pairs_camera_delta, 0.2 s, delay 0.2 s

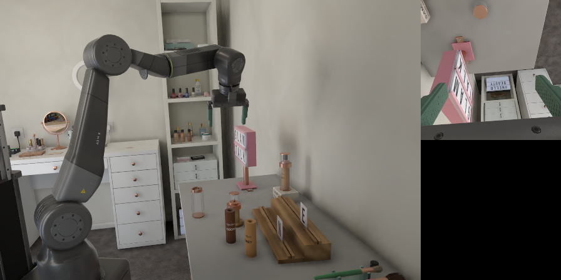R 60 -66 1088, -1 81 58, -99 8 -13, 110. Base. Camera 457, -5 -98 -19

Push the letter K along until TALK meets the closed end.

position x=-1 y=-2 z=-1 rotation rx=+0.0 ry=-0.1 rz=+0.1 | base forward=+0 left=+0 turn_left=+0.0
